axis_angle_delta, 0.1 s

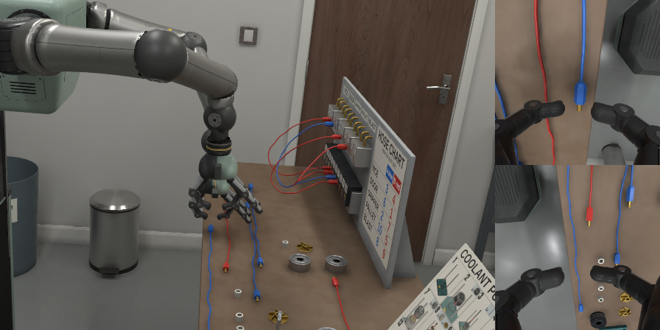R 514 -168 179, 4 -2 -100, 100 0 4, 25, tips 0 -23 129, 23 100 132, 0 21 130, -23 103 129. L 512 67 42, 4 1 -100, -100 2 -4, 26, tips 0 23 129, 23 -102 129, 0 -20 130, -23 -102 129. Base. Camera 478 -1592 818, 7 94 -34, 100 -4 9

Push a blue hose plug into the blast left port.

right position: 0.0 0.0 0.0; gripper: 2.6; thumb: 0.0 0.0 0.0; index: 0.0 0.4 -0.4; middle: 0.0 0.1 0.0; ring: 0.0 0.0 0.1
left position: 0.0 -0.1 -0.4; rotation: 0.04 0.12 0.99 0.3; thumb: 0.0 0.0 0.0; index: 0.0 0.0 0.0; middle: 0.0 0.0 0.0; ring: 0.0 0.1 0.1
base: 0.0 0.0 0.0
